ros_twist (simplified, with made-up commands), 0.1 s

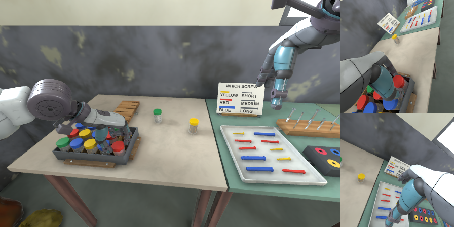R 670 -116 305, 0 0 -100, 100 0 0, 119, tips 21 -14 152, 30 130 154, 6 130 155. L 541 334 73, -1 0 -100, -85 52 0, 25, tips 21 -25 153, 22 -86 155, 9 -55 79. Camera 261 29 454, 79 27 -55, 32 -95 0

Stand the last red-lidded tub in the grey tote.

right_twist: {linear: {x: 0.000, y: 0.000, z: 0.000}, angular: {x: 0.00, y: 0.00, z: 0.00}}
right_gripper: {position: 0.119}
right_thumb: {thumb_x: 0.000, thumb_y: 0.000, thumb_z: 0.000}
right_index: {index_x: 0.000, index_y: 0.000, index_z: 0.000}
right_middle: {middle_x: 0.000, middle_y: 0.000, middle_z: 0.000}
left_twist: {linear: {x: 0.000, y: 0.000, z: 0.000}, angular: {x: 0.00, y: 0.00, z: 0.00}}
left_gripper: {position: 0.028}
left_thumb: {thumb_x: 0.000, thumb_y: 0.022, thumb_z: 0.000}
left_index: {index_x: -0.005, index_y: -0.024, index_z: 0.000}
left_middle: {middle_x: 0.000, middle_y: 0.000, middle_z: 0.000}
